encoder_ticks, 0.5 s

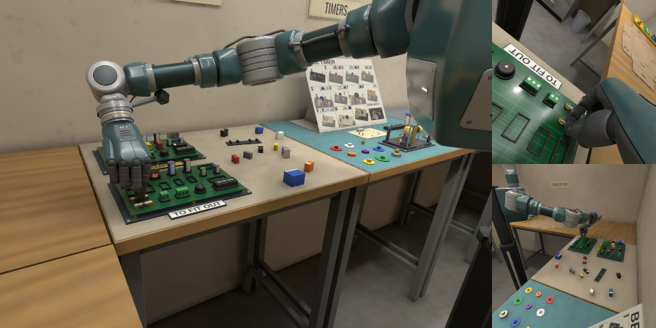R joints 71 21 -82 59 110 -91 -105, 542 -33 883, 0 0 -100, -77 64 0, 0, tips 15 42 124, 17 51 125, 6 44 70, -10 41 62, -21 39 57. Torso joints 732. Base. Camera 204 438 1178, 24 -90 -38, -96 -27 5
2856,2283,1117,2715,3300,1017,856,0,15,42,124,17,51,125,6,44,70,-10,41,62,-21,39,57,732,0,0,2048

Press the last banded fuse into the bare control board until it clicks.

2848,2277,1118,2701,3296,1017,847,0,15,44,123,17,48,124,6,44,70,-10,41,62,-21,39,57,731,0,0,2048
